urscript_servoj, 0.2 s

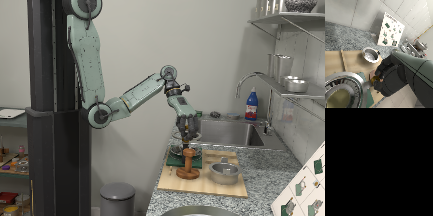R joints -80 2 118 -40 -113 70, 267 367 1055, -1 2 -100, 99 -15 -1, 15, tips 20 43 146, 30 78 149, 8 76 149, -14 50 71. Torso joints 833. Base. Camera 1224 -584 1466, -74 63 -22, 64 77 5
servoj([-1.3960, 0.0425, 2.0681, -0.6997, -1.9694, 1.2203])
rq_move(221)
set_thumb([0.020, 0.043, 0.146])
set_index([0.030, 0.078, 0.149])
set_middle([0.008, 0.076, 0.149])
set_ring([-0.014, 0.050, 0.071])
set_torso([0.833])
set_base([0.000, 0.000, 0.0000])

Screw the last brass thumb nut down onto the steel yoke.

servoj([-1.3970, 0.0404, 2.0584, -0.6933, -1.9628, 1.2218])
rq_move(164)
set_thumb([0.019, 0.025, 0.149])
set_index([0.031, 0.087, 0.150])
set_middle([0.008, 0.087, 0.150])
set_ring([-0.014, 0.049, 0.078])
set_base([0.000, 0.000, 0.0001])
